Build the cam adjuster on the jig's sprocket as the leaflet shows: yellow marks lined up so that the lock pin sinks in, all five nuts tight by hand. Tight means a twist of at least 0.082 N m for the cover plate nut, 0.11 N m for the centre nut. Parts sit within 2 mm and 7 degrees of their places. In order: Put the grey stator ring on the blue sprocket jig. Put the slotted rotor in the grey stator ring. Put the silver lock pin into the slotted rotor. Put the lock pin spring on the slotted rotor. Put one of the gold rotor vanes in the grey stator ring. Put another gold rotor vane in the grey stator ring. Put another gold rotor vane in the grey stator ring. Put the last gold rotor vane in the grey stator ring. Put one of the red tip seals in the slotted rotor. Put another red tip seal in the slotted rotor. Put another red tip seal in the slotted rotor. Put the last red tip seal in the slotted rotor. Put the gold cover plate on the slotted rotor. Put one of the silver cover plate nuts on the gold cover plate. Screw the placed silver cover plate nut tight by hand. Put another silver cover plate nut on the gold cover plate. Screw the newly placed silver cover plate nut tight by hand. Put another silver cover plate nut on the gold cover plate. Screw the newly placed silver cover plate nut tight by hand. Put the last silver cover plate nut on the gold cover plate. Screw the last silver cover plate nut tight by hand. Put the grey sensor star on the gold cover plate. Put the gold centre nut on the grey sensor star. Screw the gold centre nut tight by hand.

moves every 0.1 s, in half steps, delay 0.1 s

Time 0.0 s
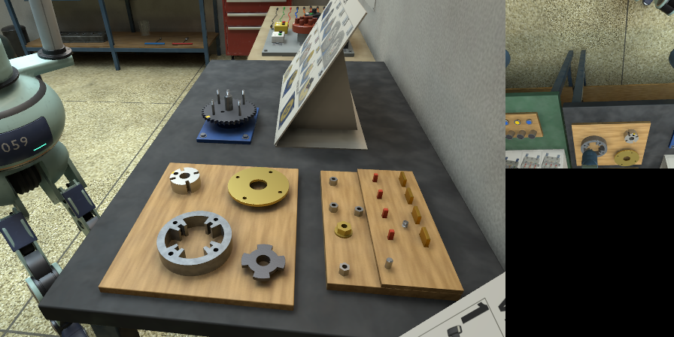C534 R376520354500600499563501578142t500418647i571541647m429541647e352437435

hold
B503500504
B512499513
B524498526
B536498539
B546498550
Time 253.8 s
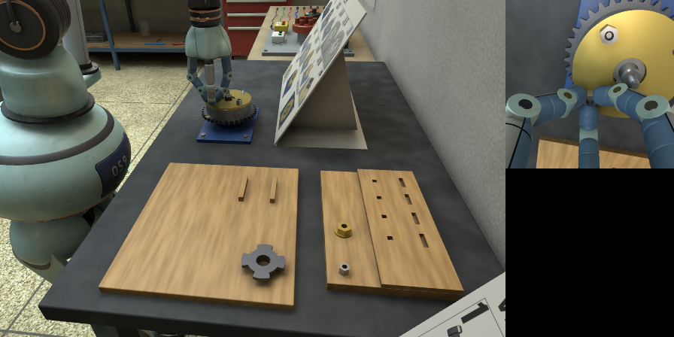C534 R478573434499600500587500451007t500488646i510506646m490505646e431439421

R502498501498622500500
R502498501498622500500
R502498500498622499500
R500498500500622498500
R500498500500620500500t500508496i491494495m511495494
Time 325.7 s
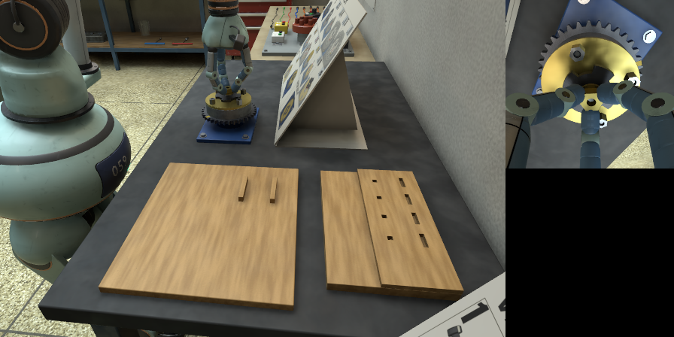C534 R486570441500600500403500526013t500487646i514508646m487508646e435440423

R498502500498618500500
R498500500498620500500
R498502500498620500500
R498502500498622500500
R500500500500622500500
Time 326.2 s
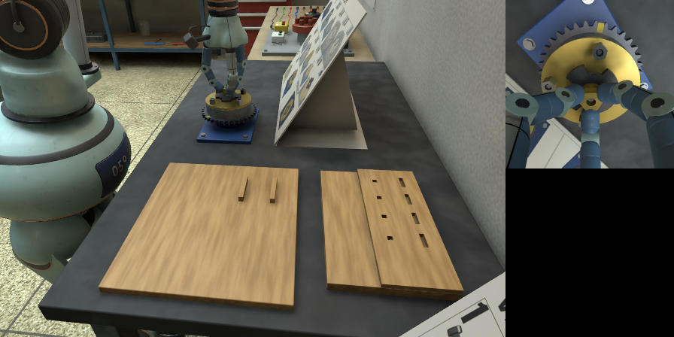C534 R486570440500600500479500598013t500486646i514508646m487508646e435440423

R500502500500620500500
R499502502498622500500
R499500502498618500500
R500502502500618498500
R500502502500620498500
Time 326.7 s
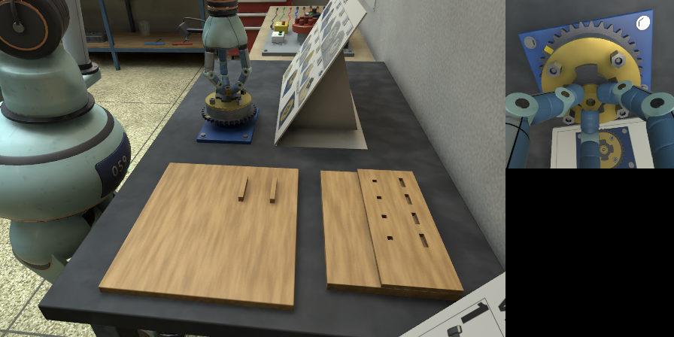C534 R486570440500600500579500561013t500486646i514508646m487508646e435440423

R500500502500622500500
R500502502500622500500
R500502502498620500500
R502500501498620500500
R502502501500620500500
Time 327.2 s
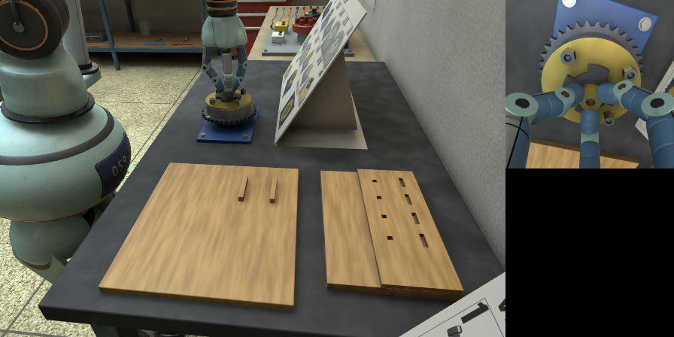C534 R486570441500600500589500455014t500486646i514508646m487508646e435440423

R502502501500618498500
R502500501498620499500
R502500501498620500500
R502502500500618500500
R502502500500622498500t500508497i490495495m510493495
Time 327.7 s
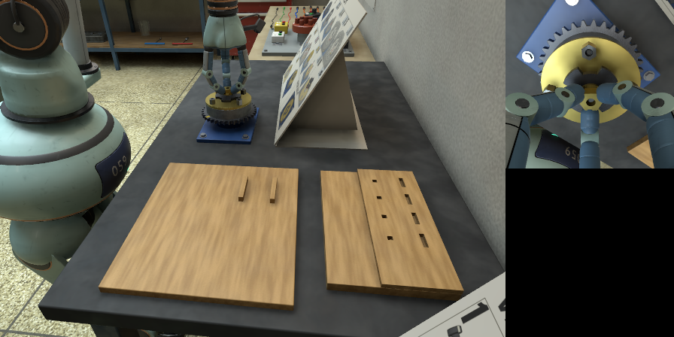C534 R486570441500600500500500400014t500486646i514508646m487508646e435440423

R502502500498622499500t500503499i496498499m503498499
R502502500498606500500t500499500i501500500m499501500
R500502500500522500500t500497500i503501500m497502500
R500502498500434500500t500495500i504502500m496502500
R500500498500392500500
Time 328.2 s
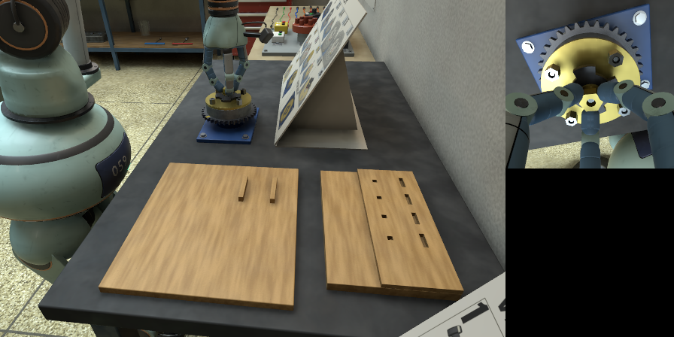C534 R486570441500600500426500432018t500484647i515508646m485509647e435440423

R500498500502384501500t500497500i501501500
R500498500502382501500t500498500i500501500
R500500500500384500500i500501500
R500500500500380500500t500499500
R500500500502382500500i501500500
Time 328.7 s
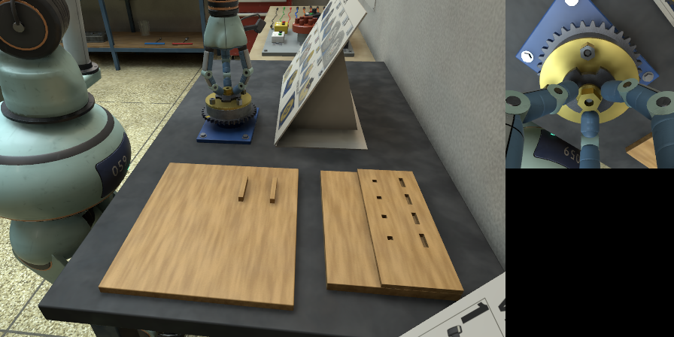C534 R486570441500600500522500402025t500480647i517510646m482511647e435440423

R500500500502382501500
R500500500500382502500m499500500
R500500500500384500500
R500500500502382500500
R500498500502380500500
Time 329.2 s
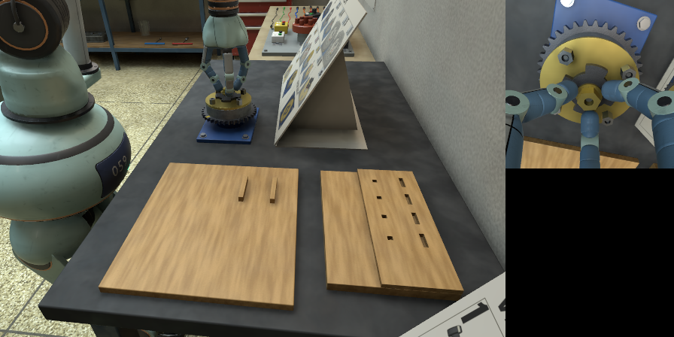C534 R486570441500600499597500475026t500479647i518510646m482511647e435440423

R500498500500382502500
R500500500500382502500
R500500500502382500500
R500500500502384500500
R500500500500384500500
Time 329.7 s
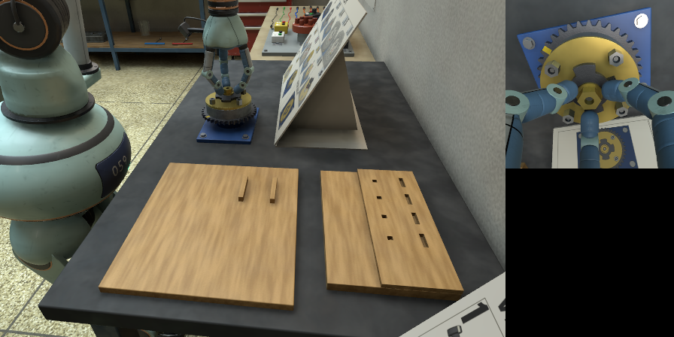C534 R486570441500600500566500575026t500479647i518510646m481511647e434440423

R500500500500380500500
R500500500500382500500
R500498500500382500500
R500498500502382501500
R500500500502382501500
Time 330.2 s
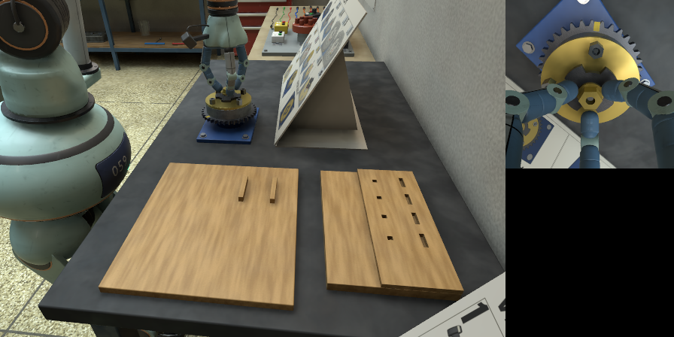C534 R486570441501600500464500593026t500479647i518510646m481511647e434440423

R500500500500388500500t500505500i496498500m505497500
R500500500500418500500
R500500500500448500500t500505500i496498500m505497500
R500500500500476500500t500505500i496498500m505497500
Rt500505500i496497500m501500500
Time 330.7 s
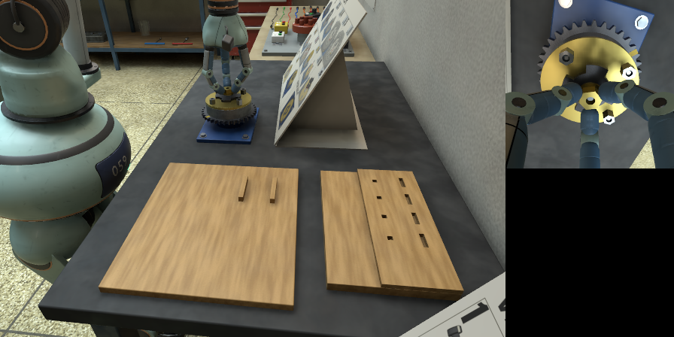C534 R486570441500600500406500535018t500484647i515509647m485508647e434440423

Rt500503498i497498498m504498497
Rt500506496i492495495m510495494
R500500500500508500500t500508496i490494494m511494494
R500500500500550500500
R500500500500596500500i491495495
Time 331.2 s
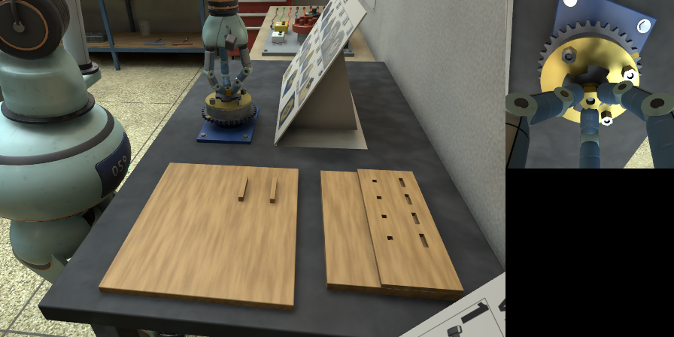C534 R486570441500600500406500533014t500485646i514508646m487508646e434440423

R500500500500616498500t500508496i490495495m510494495
R500500500498618499500t500509495i488494494m511493494
R498500500498620500500t500510495i487494493m512492493
R500500500500620500500i486493493m513492493
R500498500500622500500
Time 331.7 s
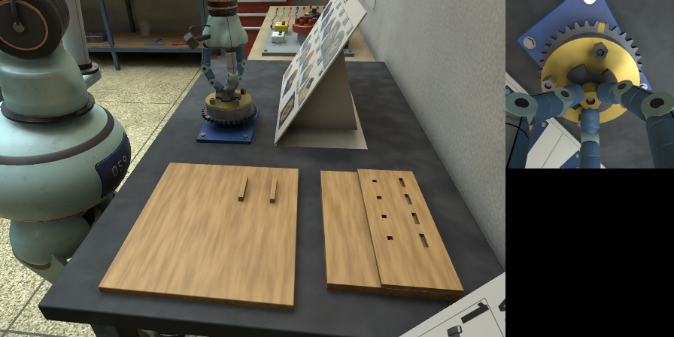C534 R486570441500600500488500599014t500485646i514508646m487507646e434440423

R500498502500624500500
R500500502498620500500
R500500500498622500500
R500500500500620500500
R500498502500620498500
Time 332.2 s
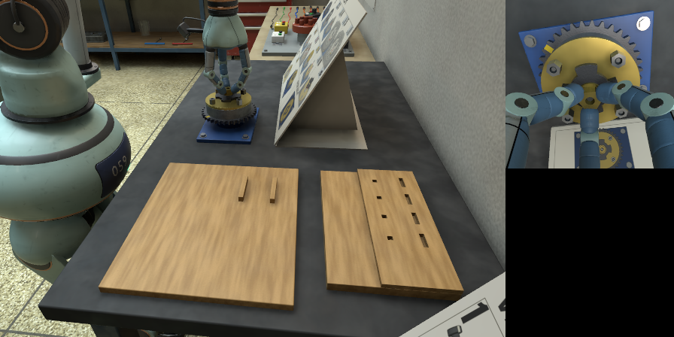C534 R486570441500600500579500562014t500485647i514507646m487507646e435440423

R500498502498620499500
R500500502498622500500
R502500500500620500500
R502500500500622500500
R500500500500622498500
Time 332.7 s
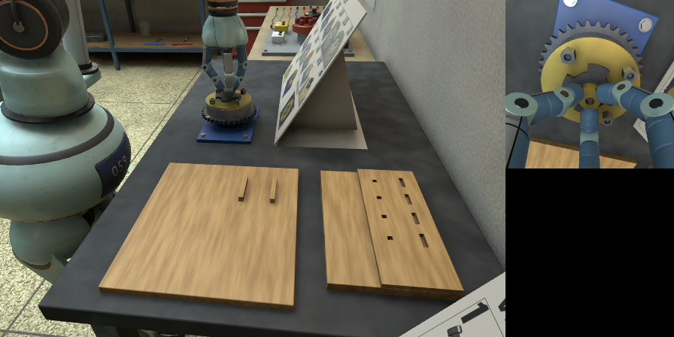C534 R486570441500600500590500457014t500485647i513507646m487507646e435440423

R500500500498624499500
R502500500498622500500
R502500500500622500500
R500498500500620498500
R500498500498620500500t500508496i491496495m510494495
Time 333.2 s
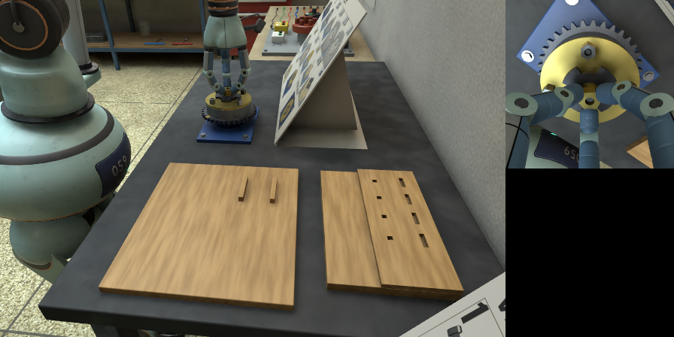C534 R486570441500600500500500400014t500485647i513507646m487507646e435440423

R502500500498620500500t500503499i497498499m503498499
R502500500498604500500t500499500i501500500m499500500
R500500500500522500500t500497500i503501500m498501500
R500500500500436500500t500495500i504502500m496502500
R500500500502390500500t500494500i504503500m496502500
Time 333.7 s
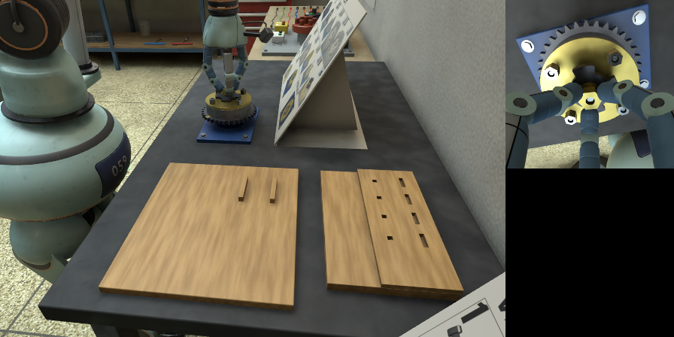C534 R486570441500600500426500432018t500484647i515508647m485508647e435440423

R500500500502382500500t500496500i503502500m497502499
R500500500502384500500t500499500i501501500
R500500500500382500500m500501500
R500500500500384500500
R500500500500382502500
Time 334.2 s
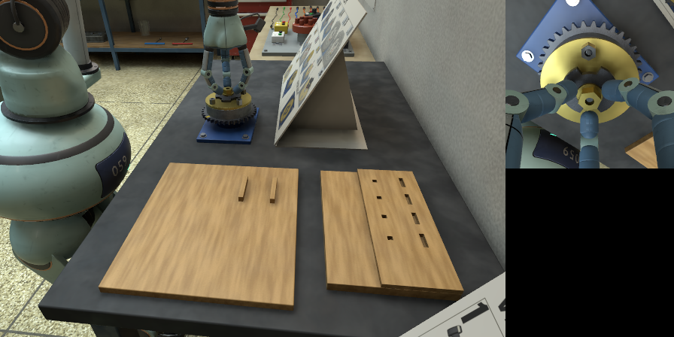C534 R486570441500600500523500403026t500479647i518511647m481510646e435440423

R500500500502382501500
R500500500502382500500
R500500500502384500500
R500500500500382500500
R500500500500382500500
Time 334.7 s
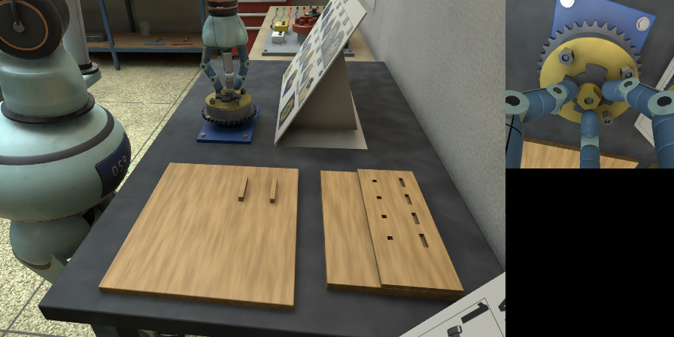C534 R486570441500600500597500475026t500479647i518511647m482511647e434440423

R500500500500384502500
R500500500500382502500
R500500500502382500500
R500500500502384500500
R500500500500382500500
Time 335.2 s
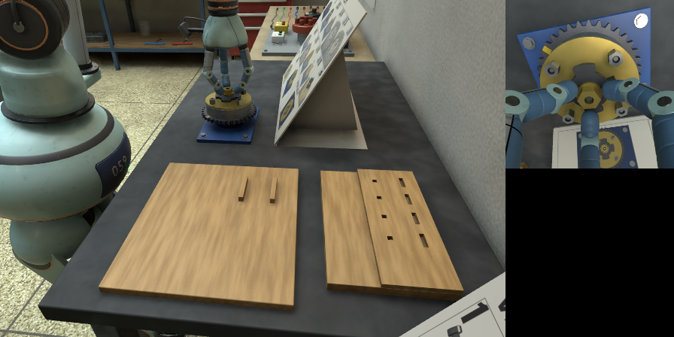C534 R486570441500600500566500575026t500479647i518511647m482511647e434440423

R500500500500382500500
R500500500500384502500
R500500500500384502500
R500500500502384500500
R500500500502382500500
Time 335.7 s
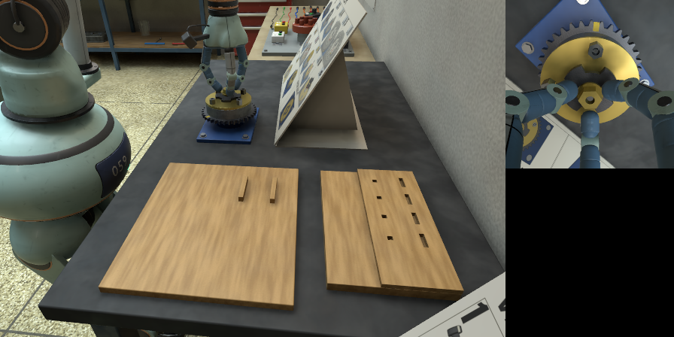C534 R486570441500600500464500593026t500479647i518511647m482511647e435440423

R500500500502386500500t500505500i496498500m505497500
R500500500500418500500
R500500500500448500500t500506500i496498500m505497500
R500500500500476500500t500505500i496497500m505497500
Rt500501500i500499500m505497500
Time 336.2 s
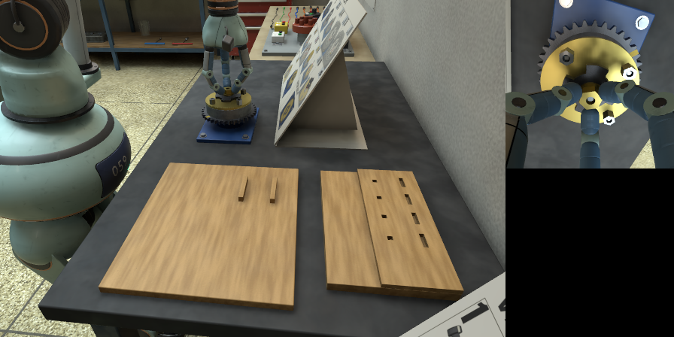C534 R486570441500600500406500534018t500484647i515509647m486509647e435440423

Rt500504498i495497497m506497497
Rt500508495i490494494m510494493
R500500500500508500500m510494493
R500500500500550500500
R500500500500596500500t500507497
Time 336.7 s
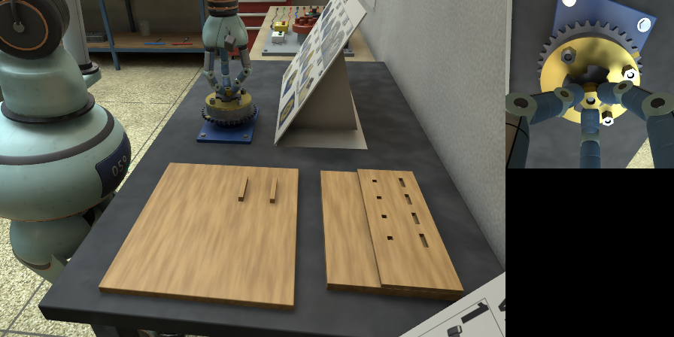C534 R486570441500600500407500538014t500485646i514508646m487508647e435440423

R500498498498616500500t500508497i489495495
R500498500498618500500t500509496i488494494m511493494
R500500500498620499500t500510495i487494493m513492492
R500500500500620498500
R498498500500620500500m513491492
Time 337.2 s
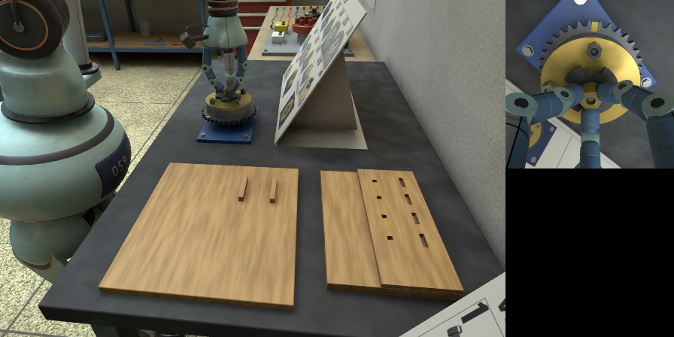C534 R486570441500600500488500599014t500486646i514508646m488508646e435440423

R500498500500622500500
R500500502498620500500
R500498502498620500500
R500498500500620500500
R500498500500622498500
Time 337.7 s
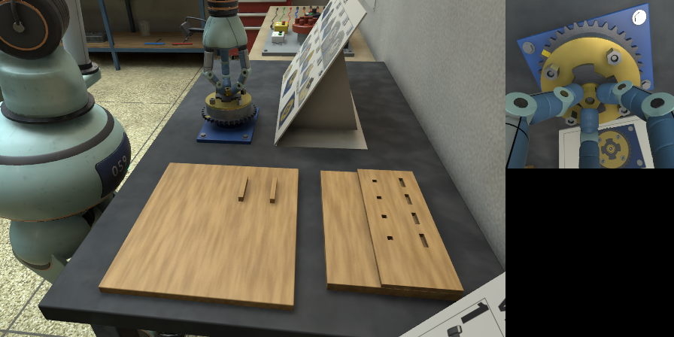C534 R486570441500600500590500544014t500485646i514508646m487507646e435440423

R500498502500622498500
R500498502500618500500
R500498500500622500500
R500500502498620500500
R500498502498622500500
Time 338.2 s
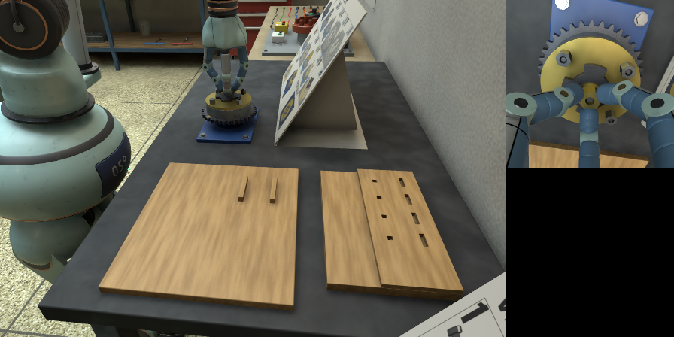C534 R486570441500600500585500447014t500485646i513508646m487507646e435440423

R502498500498620499500
R502498500500620498500
R500498500500620500500
R502498500500620500500
R502500500498620500500t500508496i491495495m511495494
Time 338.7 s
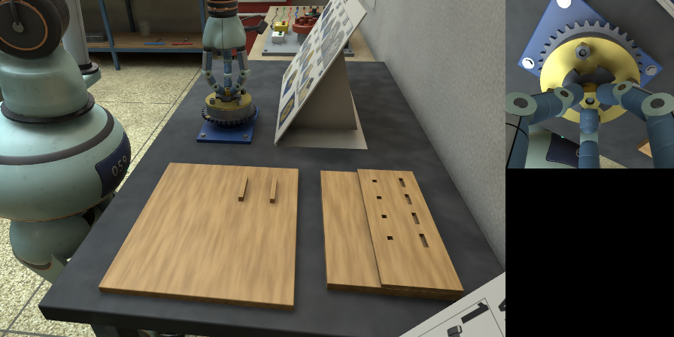C534 R486570441500600501489500401014t500485646i513508646m487507646e435440423

R500498500498622499500t500503499i497498499m504498498
R500498500498604499500t500499500i501501500m499500500
R500500500500522500500t500497500i503502500m497501500
R500500500500432502500t500495500i503502500m496501500
R500500500500390502500
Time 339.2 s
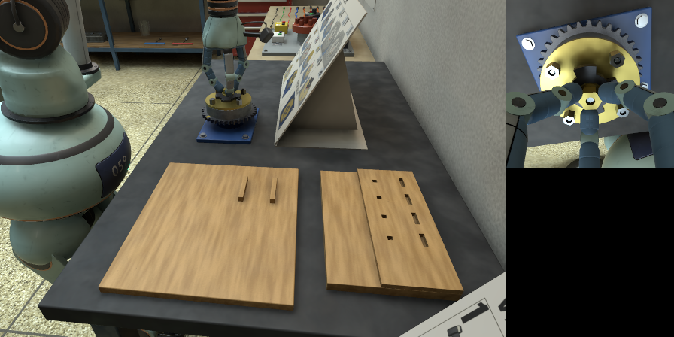C534 R486570441500600500432500427019t500483646i515509646m484508647e435440423

R500500500502382500500m498502500
R500500500502382500500
R500500500500384500500t500499500i501500500
R500500500500382500500m499501500
R500500500502382501500
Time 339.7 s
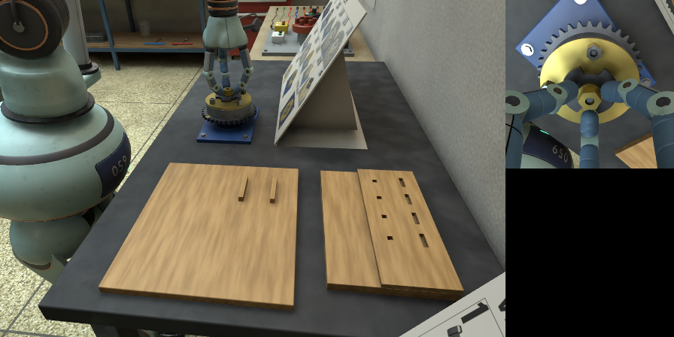C534 R486570441500600500543500410025t500479647i518510646m482510647e435440423

R500500500502380501500
R500500500502382500500
R500500500500382500500
R500500500500384500500
R500500500500382502500
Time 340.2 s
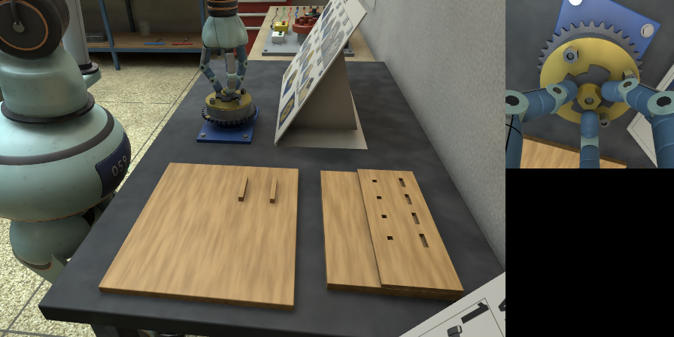C534 R486570441500600500600500497026t500479647i518510646m481511647e435440423

R500500498502382501500
R500500500502382500500
R500500500502382500500
R500500500500382500500
R500500500500382500500
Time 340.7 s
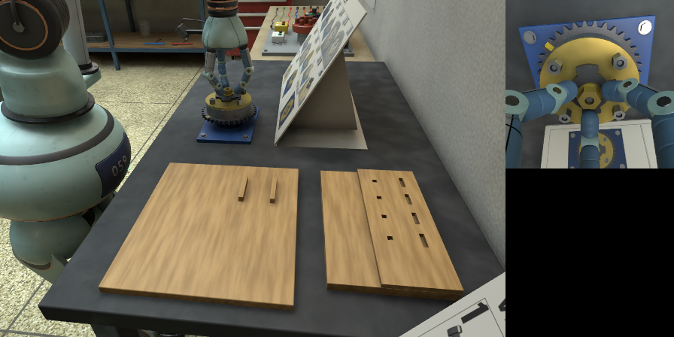C534 R486570441500600500557500582026t500479647i518510646m481511647e435440423

R500500500500384500500
R500500500500382500500
R500500500502380501500
R500500500502384501500
R500500500500384500500
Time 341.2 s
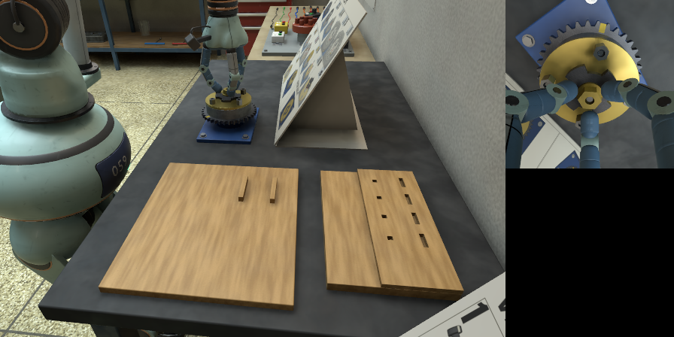C534 R486570441500600500453499588026t500479647i518510646m481511647e435440423

R500500500500388500500t500505500i496498500m505497500
R500500500500414500500
R500500500502450500500t500505500m505497500
R500500500502478500500t500505500i496498500m505497500
R500500500500492500500t500501500i501500500m505497500
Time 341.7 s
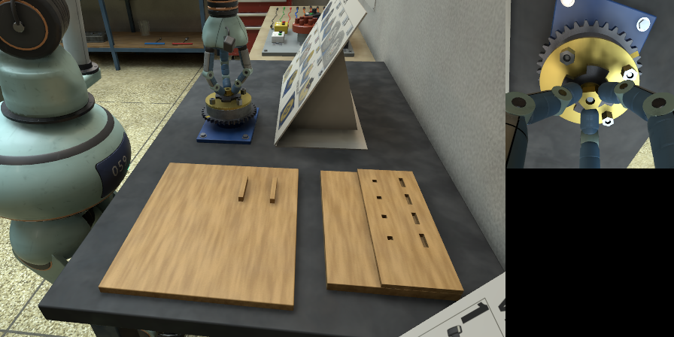C534 R486570441500600500405500532017t500484647i515509647m486508647e435440423

Rt500503498i496498498m505498497
Rt500506496i492495495m509495494
R500500500500510500500t500508496i490494495m510495494
R500498500500550500500
R500498500500594500500
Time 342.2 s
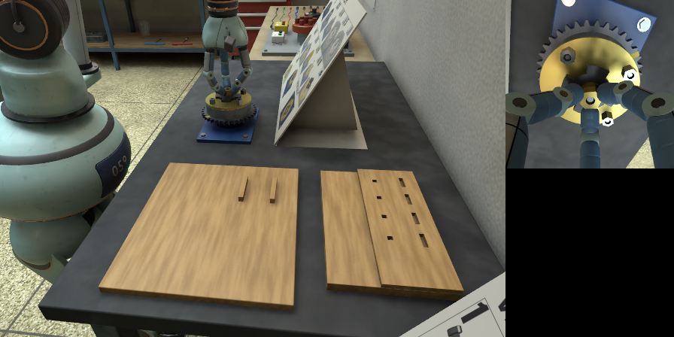C534 R486571441500600500407500538015t500485646i514508646m487508647e435440423

R500498498498616500500i490495495m510494495
R500498500498620500500t500508496i488494494m511493493
R500498500498620499500t500509495i487493493m512492492
R500498500498622499500t500510495m513492492
R500498500500622500500m512492493
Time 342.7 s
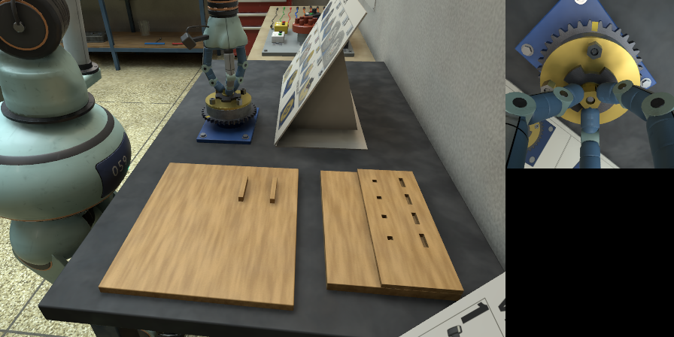C534 R486571441500600500489500599014t500485646i514508646m488507646e435440423

R500498500500620500500
R500498500500622500500
R500498500498620500500
R500498500498620500500
R500498502498620499500
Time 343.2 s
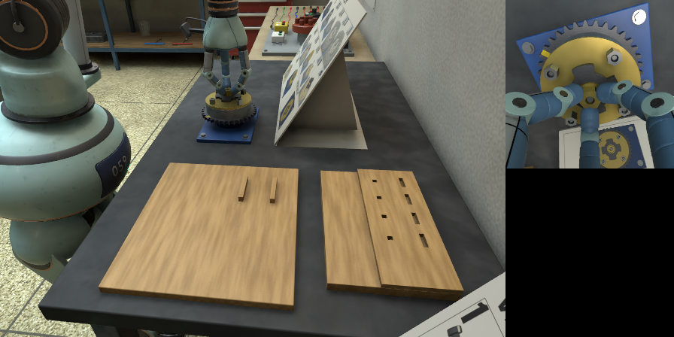C534 R486571441500600500590501544014t500485646i514507646m487507646e435440423

R500498502500624498500
R500498500500622500500
R500498500500620500500
R500498502498620500500
R500498502498622499500
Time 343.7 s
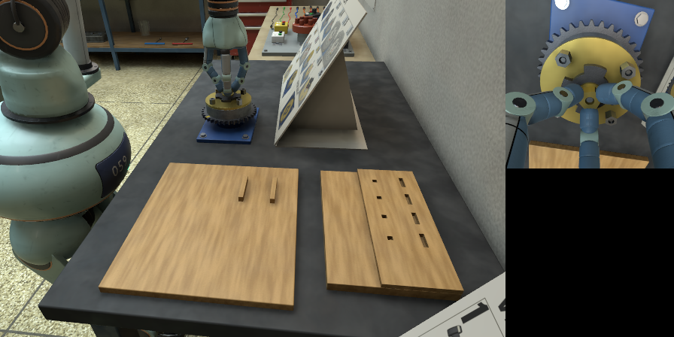C534 R486571441500600500585500447014t500485646i513507646m487507646e435440423

R500498500500620498500
R500498500500620498500
R502498500498620500500
R502498501498620500500
R500498500500620500500t500508497i491495495m510494494
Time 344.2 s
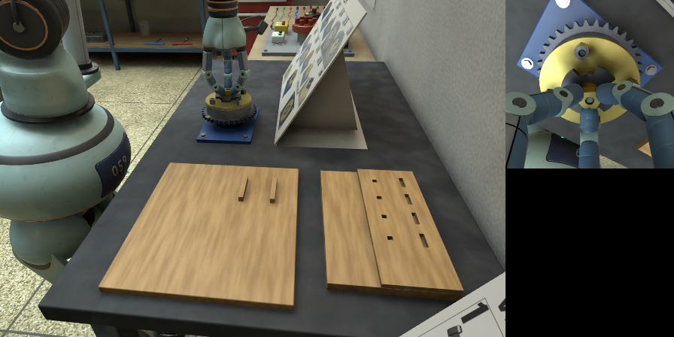C534 R486571441500600500489500401014t500485646i513508646m487507647e435440423

R500498500500624498500t500502499i497498498m504498498
R502498500498612499500t500499500i501500500m499500500
R502498500498570500500t500497500i503501500m497501500
R500500500500526500500t500496500i503502500m497501500
hold
